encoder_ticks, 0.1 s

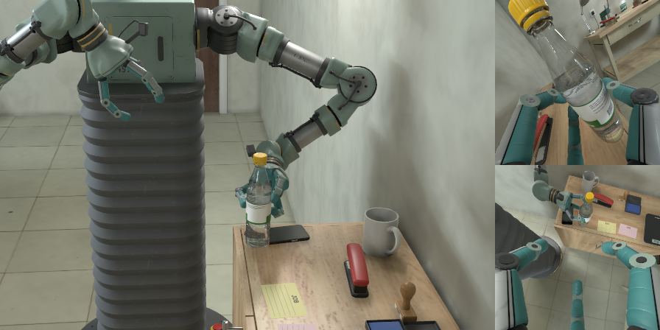R joints 81 21 -51 106 -117 112 -116, 433 27 392, -8 57 -81, 95 -20 -23, 89, tips 0 -58 147, 43 25 147, -43 25 147. L joints 48 67 -114 127 -40 -87 -122, 433 288 144, 98 -17 -9, -17 -99 0, 43, tips 0 47 147, 12 -16 141, -14 -16 142. Torso joints 434. Camera 1843 121 815, -92 8 -38, 8 100 1
2964,2288,1469,3256,717,3327,732,89,0,-58,147,43,25,147,-43,25,147,2592,2812,747,3491,1595,1055,662,43,0,47,147,12,-16,141,-14,-16,142,434

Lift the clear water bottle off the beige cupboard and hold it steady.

3046,2124,1302,3175,610,3391,870,70,0,-49,147,33,19,147,-33,19,147,2511,2693,815,3529,1732,874,597,28,0,14,138,3,5,132,-3,4,132,433
